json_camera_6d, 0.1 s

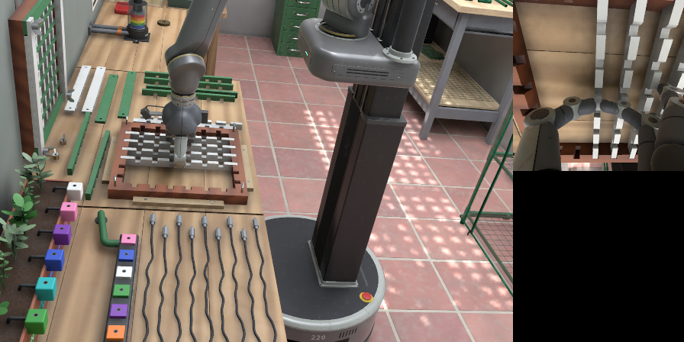R -205 -30 1467, -13 82 56, -9 -57 82, 5, tips 0 -16 158, 30 106 170, 0 12 160, -30 105 171. Base. Camera 1600, 13 -83 -54
{"arm": {"position": [-0.205, -0.030, 1.467], "rotation": [-0.988, -0.052, -0.148, -0.092, -0.572, 0.815], "gripper": 0.005, "thumb": [0.000, -0.016, 0.158], "index": [0.030, 0.106, 0.170], "middle": [0.000, 0.012, 0.160], "ring": [-0.030, 0.105, 0.171]}, "base": [0.000, 0.000, 0.000]}

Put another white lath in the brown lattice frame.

{"arm": {"position": [-0.203, -0.036, 1.463], "rotation": [-0.988, -0.052, -0.148, -0.092, -0.572, 0.815], "gripper": 0.009, "thumb": [0.000, -0.018, 0.158], "index": [0.030, 0.106, 0.170], "middle": [0.000, 0.015, 0.160], "ring": [-0.030, 0.106, 0.171]}, "base": [0.000, 0.000, 0.000]}
